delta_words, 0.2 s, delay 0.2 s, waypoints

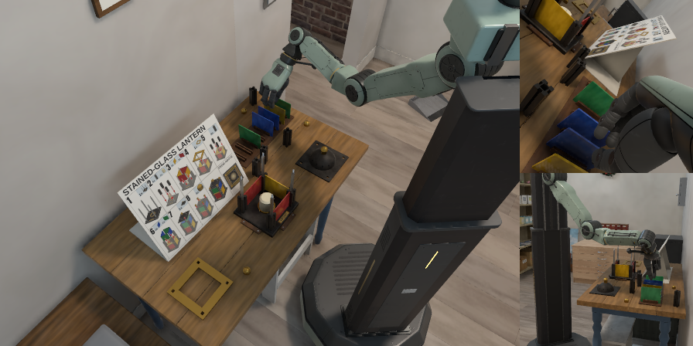R 57 1152 1251, -14 99 5, -64 -5 -77, 12, tips 20 41 148, 31 72 150, 8 72 150, -13 49 80. Base. Camera 1285, 0 79 61, 100 -1 0

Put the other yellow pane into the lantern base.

R left 2 down 12 away 30 ccw 3 open 1t500500500i500500500m500500501r500500499 B500500500
